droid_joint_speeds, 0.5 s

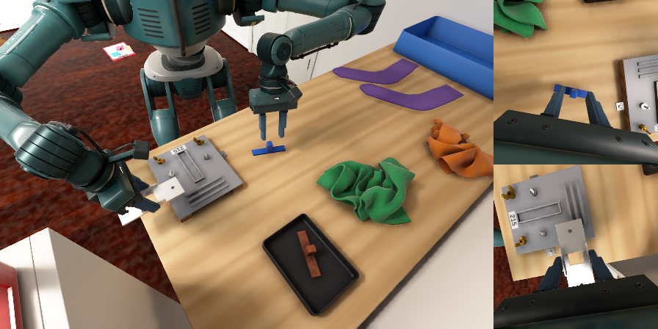R joints 77 35 -71 79 -85 90 -67, 525 -141 88, -10 32 -94, 94 33 1, 49. L joints 87 55 -91 128 -110 82 72, 410 185 81, 30 -2 -95, -5 -100 0, 40. Torso joints 286. Base. Camera 817 -14 539, -57 18 -80, 28 96 2

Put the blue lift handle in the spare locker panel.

[0.00, 0.00, 0.00, 0.00, 0.00, 0.00, 0.00, 0.66, -0.03, 0.02, -0.02, 0.03, -0.04, -0.01, 0.02, 0.64, 0.000, 0.000, 0.000, 0.000]
